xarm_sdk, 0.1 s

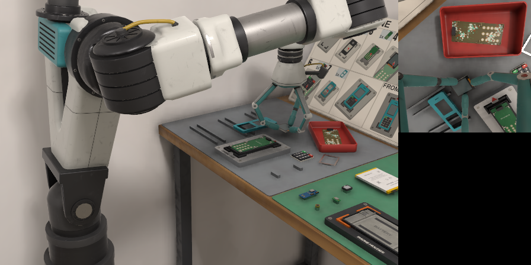R 578 63 -4, 3 2 -100, -88 -47 -3, 33, tips 0 -23 167, 18 11 166, -21 13 168. Camera -221 -925 537, 44 81 -39, 87 -49 -1
arm.set_servo_cartesian([578.2, 62.5, -4.0, -178.0, 0.0, -61.7])
arm.set_gripper_position(163)
arm.move_thumb(0.0, -23.3, 166.8)
arm.move_index(18.4, 10.7, 166.0)
arm.move_middle(-21.0, 13.3, 167.6)

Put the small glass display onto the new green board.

arm.set_servo_cartesian([556.4, 54.7, 12.9, -178.1, 0.1, -79.7])
arm.set_gripper_position(88)
arm.move_thumb(0.0, -18.2, 164.7)
arm.move_index(15.4, 9.6, 164.9)
arm.move_middle(-14.9, 7.3, 164.4)
